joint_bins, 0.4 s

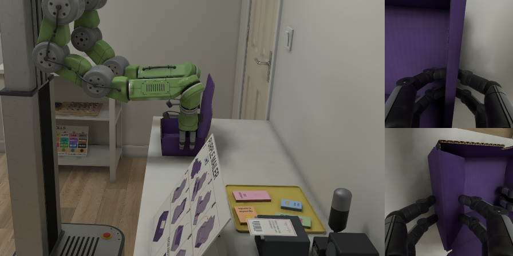R joints 0 -16 66 45 62 -118 -51, 487 -102 54, -1 38 -92, -4 92 38, 36, tips 18 -28 146, 18 23 146, -18 24 146, -18 -27 146. L joints -12 -6 41 64 41 -120 -31, 490 112 13, 3 0 -100, -11 99 -1, 6, tips 19 12 144, 18 -11 141, -18 -11 142, -18 10 144. Torso joints 730. Base. Camera 473 -1681 689, 2 94 -34, 100 0 5

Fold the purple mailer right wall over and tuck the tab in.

130 145 114 118 123 136 119 52 128 128 128 128 126 127 128 128 128 128 127 128 128 128 128 128 128 128 128 9 128 128 128 128 128 128 128 128 128 128 128 128 128 128 128 128
